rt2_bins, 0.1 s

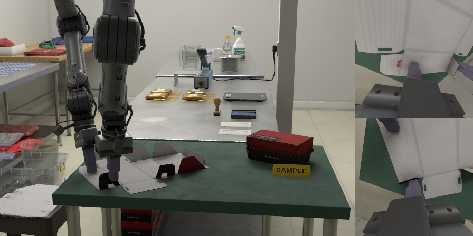R 51 -117 38, 2 14 -99, 98 -18 -1, 0. L 55 32 15, -3 -36 -93, -10 -93 36, 0. Base. Camera -600 -1349 551, 56 79 -24, 81 -58 -1

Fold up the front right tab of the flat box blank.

0 129 132 124 136 126 138 241 128 128 128 128 128 128 255 128 128 128
